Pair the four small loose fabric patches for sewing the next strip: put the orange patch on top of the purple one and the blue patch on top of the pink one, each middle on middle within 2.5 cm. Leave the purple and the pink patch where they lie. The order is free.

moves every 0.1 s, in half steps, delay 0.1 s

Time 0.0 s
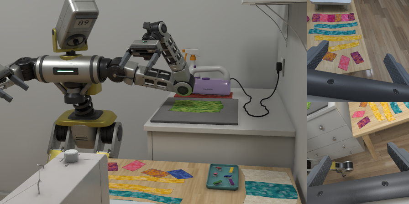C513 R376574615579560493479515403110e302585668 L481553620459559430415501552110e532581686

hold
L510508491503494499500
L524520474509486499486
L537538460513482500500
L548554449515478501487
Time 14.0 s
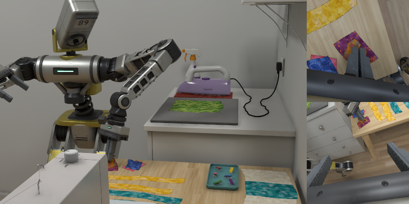C513 R376574615579560493479515403110e302585668 L456634598477595478430500571002e514542650

L500526500
L500516500
L500506500500502500534
hold
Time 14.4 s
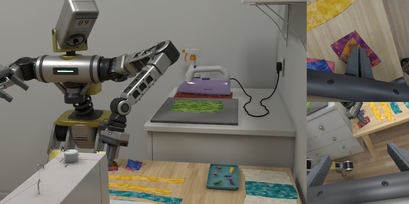C513 R376574615579560493479515403110e302585668 L456639598477595478430500571003e512544648

L502504501500500500500
hold
hold
hold
L503478503
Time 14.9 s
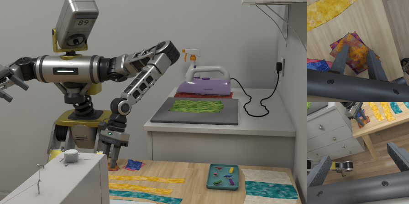C513 R376574615579560493479515403110e302585668 L456639598477595478430500572036e512544648

L506448506501500498525
L509422510500500500500e531488545
L514412514500500500535e538494554
L516416516
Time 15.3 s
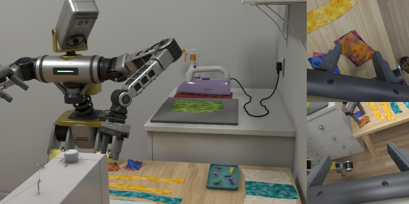C513 R376574615579560493479515403110e302585668 L457631599478595478430500572061e516542654

L516428516500500500524
L514444514
L512456513
L506476506
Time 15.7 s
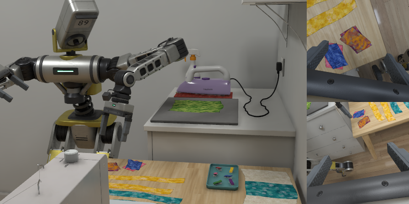C513 R376574615579560493479515403110e302585668 L460613602477595477430500572110e523542664

hold
L500500500
hold
hold
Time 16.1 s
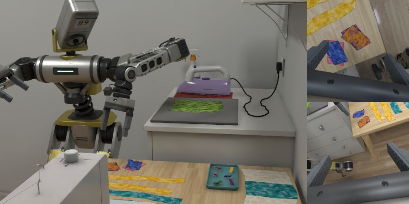C513 R376574615579560493479515403110e302585668 L461610603477595477430500572110e524542666

hold
hold
hold
hold
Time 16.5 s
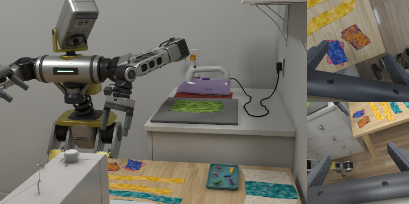C513 R376574615579560493479515403110e302585668 L461609603477595477430500572110e524542666

hold
hold
hold
hold
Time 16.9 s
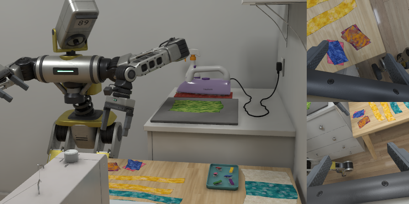C513 R376574615579560493479515403110e302585668 L461609603477595477430500572110e524542666

done
